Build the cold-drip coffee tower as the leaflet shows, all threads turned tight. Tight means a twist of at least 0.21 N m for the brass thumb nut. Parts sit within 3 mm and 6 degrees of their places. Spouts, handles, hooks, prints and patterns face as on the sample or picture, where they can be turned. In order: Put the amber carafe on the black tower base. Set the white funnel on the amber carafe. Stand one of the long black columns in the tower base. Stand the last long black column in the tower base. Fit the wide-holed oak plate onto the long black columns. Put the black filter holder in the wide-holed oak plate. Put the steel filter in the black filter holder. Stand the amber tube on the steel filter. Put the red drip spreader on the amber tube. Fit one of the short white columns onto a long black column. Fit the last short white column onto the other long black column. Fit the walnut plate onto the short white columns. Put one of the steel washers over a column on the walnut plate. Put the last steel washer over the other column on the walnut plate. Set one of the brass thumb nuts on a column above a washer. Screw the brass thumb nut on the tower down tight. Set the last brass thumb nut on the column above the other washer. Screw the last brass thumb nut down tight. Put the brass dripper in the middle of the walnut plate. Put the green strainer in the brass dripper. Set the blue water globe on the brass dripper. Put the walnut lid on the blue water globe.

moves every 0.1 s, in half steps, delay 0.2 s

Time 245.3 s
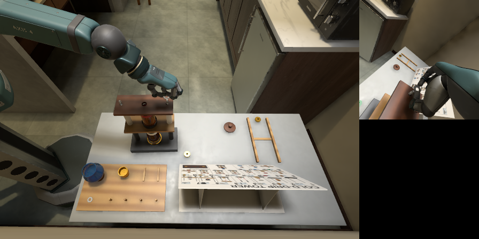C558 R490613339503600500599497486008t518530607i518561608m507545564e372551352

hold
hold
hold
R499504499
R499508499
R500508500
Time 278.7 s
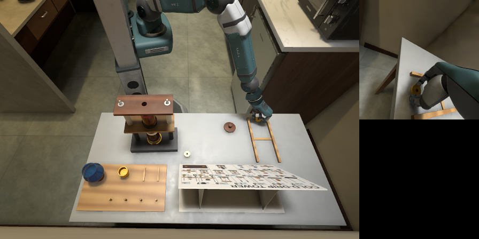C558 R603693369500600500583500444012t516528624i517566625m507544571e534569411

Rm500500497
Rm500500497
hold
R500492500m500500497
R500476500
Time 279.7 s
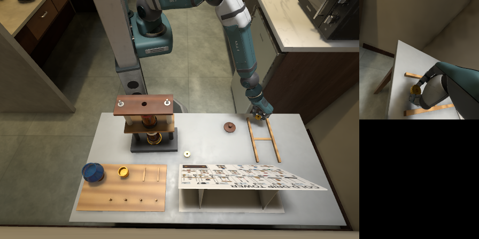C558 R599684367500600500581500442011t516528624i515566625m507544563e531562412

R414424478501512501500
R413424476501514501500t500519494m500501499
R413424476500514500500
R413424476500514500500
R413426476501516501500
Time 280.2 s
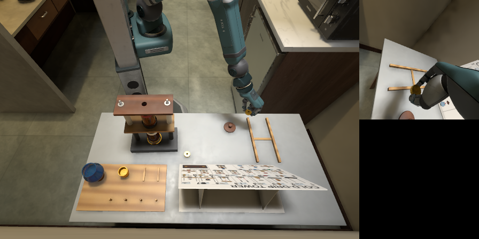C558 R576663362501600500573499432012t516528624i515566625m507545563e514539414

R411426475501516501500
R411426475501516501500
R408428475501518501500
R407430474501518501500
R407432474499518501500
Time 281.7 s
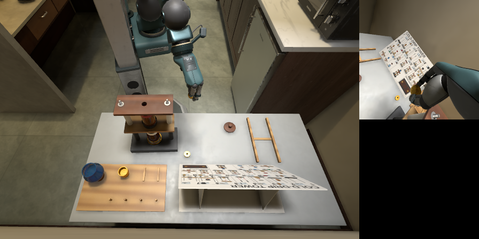C558 R509612344501600500531500405012t516528624i515566625m507545562e473513441

R422472478501518501500
R446484485499512501500
hold
hold
R496500499501500501500
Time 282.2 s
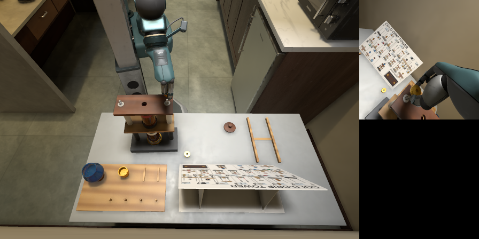C558 R490605339501600500516500401012t514528624i517565625m507545562e469512445

hold
Rt503519494i501482494
hold
hold
hold
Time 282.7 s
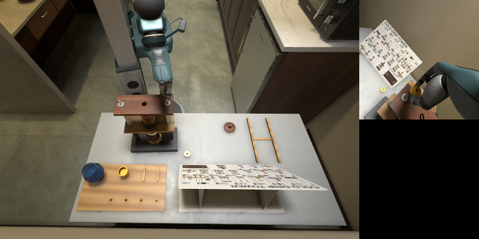C558 R490605339500600500516500401012t514528624i516565625m507545562e469512445

hold
R501514501
R500526503
R499530504
R499524501
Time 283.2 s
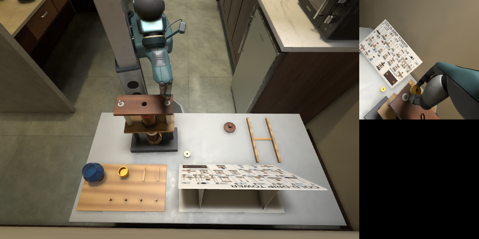C558 R490606339500600500516500401012t515528624i515565625m507545562e469512444

R500514503
R500504500
hold
hold
R500502500
R500506500
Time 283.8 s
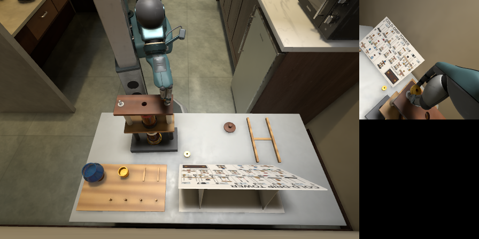C558 R490611340500600500516500401012t515528624i515565625m507545562e470513442

R500508500
R500508500
R500510500
R500510500
R500510500
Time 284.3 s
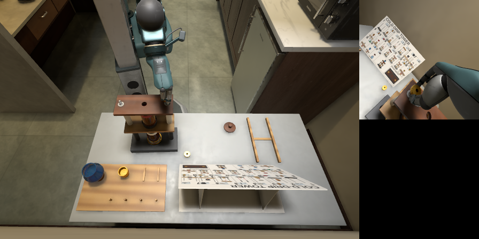C558 R490612340500600500516500401012t515528624i515565625m507545562e470513442

R500510500
R500510500
R500510500
R500508500
hold
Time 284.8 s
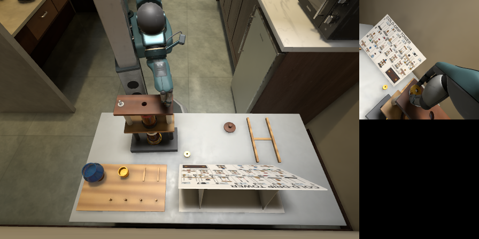C558 R490615340500600500516500401012t516528624i515565625m507545562e470513440

R500500500
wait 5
Rt500503499i500497499m500500501
Rt500496500i500504500m500500502
Rt499496500i502504500m500500503
Rt494497500i507503500
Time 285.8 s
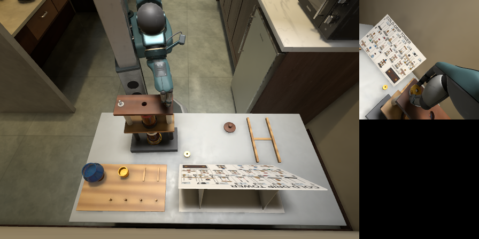C558 R490615340500600500516500401013t516528624i515565625m507545562e470513440

Rt487502500i512498500m500500503
Rt484506500i514494500
Rt488508500i511492500
Rt496508500i504492500m500500501
Rt503509500i498491499
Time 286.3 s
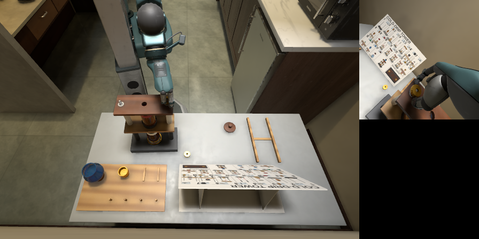C558 R490615340500600500516500401015t504526624i527567625m507545566e470513440

Rt507509499i495491498m500499501
Rt507506500i495494498
Rt507504499i495495498m500500501
Rt508504499i495496498
Rt509504499i494496498
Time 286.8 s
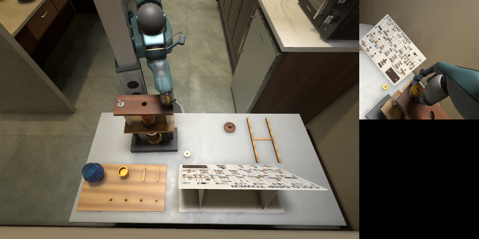C558 R490615340500600500516500401003t501534624i530559625m507544568e470513440

Rt510504499i493496498
Rt511504499i492496498
Rt512505498i493495498
Rt511507498i494493498m500500501
Rt509508498
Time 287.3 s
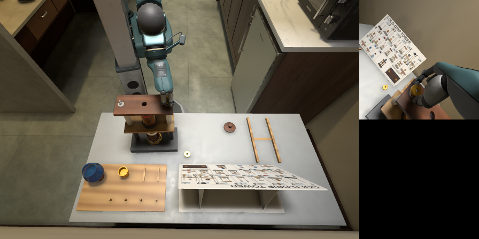C558 R490615340500600500516500401010t507529624i523564625m507544568e470513440

Rt505500500i497501500
Rt503497500i498503500
Rt503496499i499504499
Rt497497499i503503499
Rt489500500i510500500
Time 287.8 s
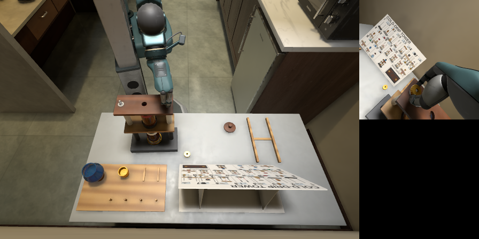C558 R490615340500600500516500401015t516526624i515567625m507544569e470513440

Rt483505500i515496500
Rt484508500i514493500
Rt492509500i508492500
Rt500509500i500491499
Rt506509499i495490498
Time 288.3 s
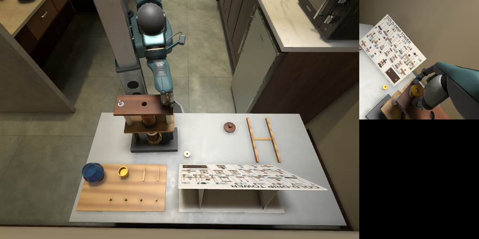C558 R490615340500600500516500401013t502527624i529566625m507545569e470513440

Rt508506499
Ri495495499
Rt507504499i495495498
Rt508504499i494496498
Rt510504499i494496498
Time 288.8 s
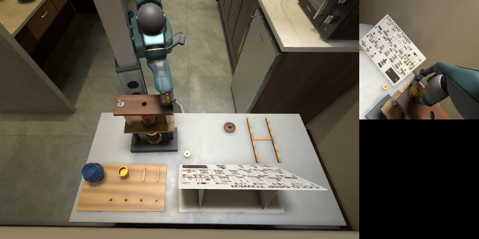C558 R490615340500600500516500401003t501533623i529560625m507545569e470513440

Rt512504499i493496498
Rt512505499i492495498
Rt512506498i493494497
Rt510508498i495493498
Rt507501500i497500500
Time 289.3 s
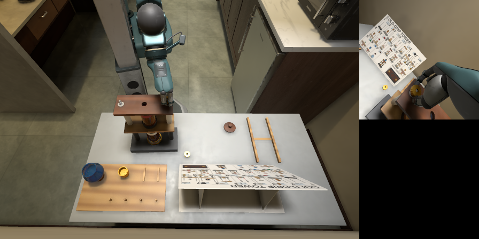C558 R490615340500600500516500401012t509528624i519565625m507545569e470513440

Rt504499500i498502500
Rt503496500i499504500
Rt499497499i501503499
Rt492499499i507501499
Rt485503500i513497500
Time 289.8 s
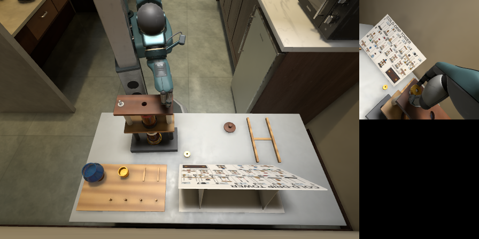C558 R490615340500600500516500401017t517525624i515568625m507545569e470513440

Rt483507500i516493500
Rt488508500i511492500
Rt497509499i504492499
Rt504509500i497491499
Rt507509499i494491498
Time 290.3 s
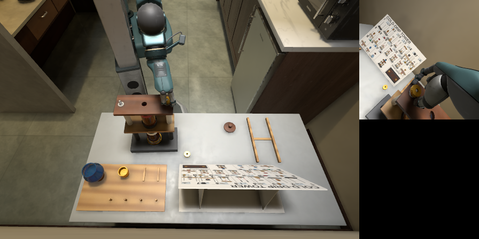C558 R490615340500600500516500401010t500529624i531564625m507545569e470513440

Rt507505500i495494499
Rt507505499i495495498
Rt508504499i494495498
Rt510504499i494496498
Rt511504499i493496498
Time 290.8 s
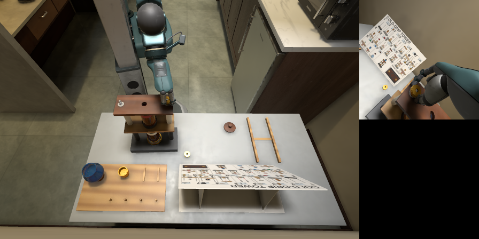C558 R490615340500600500516500401004t501533624i529560625m507545569e470513440

Rt512505499i492495498
Rt512506498i492494497
Rt511508498i494493498
Rt509509498
Rt505500500i498501500
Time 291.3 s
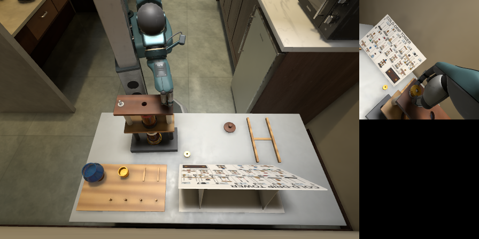C558 R490615340500600500516500401012t509527624i519565625m507545569e470513440

Rt504497499i499503499
Rt501496499i499504499
Rt495498499i504502499
Rt487501500i511499500
Rt483506500i516494500
